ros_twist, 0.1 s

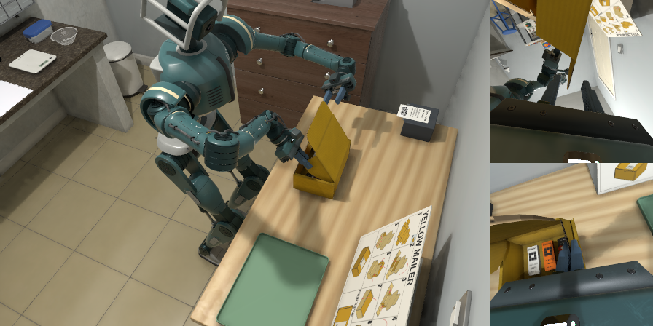R 473 -87 140, 71 1 -70, -1 -100 -2, 2. L 473 143 227, 2 -100 -1, 85 1 52, 40. Base. Camera 727 -926 1153, -34 57 -75, 90 43 -8

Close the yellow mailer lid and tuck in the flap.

right_twist: {linear: {x: 0.000, y: 0.000, z: 0.000}, angular: {x: 0.00, y: 0.00, z: 0.00}}
right_gripper: {position: 0.000}
left_twist: {linear: {x: 0.000, y: 0.000, z: 0.000}, angular: {x: 0.00, y: 0.00, z: 0.00}}
left_gripper: {position: 0.040}
cmd_vel: {linear: {x: 0.000, y: 0.000}, angular: {z: 0.00}}
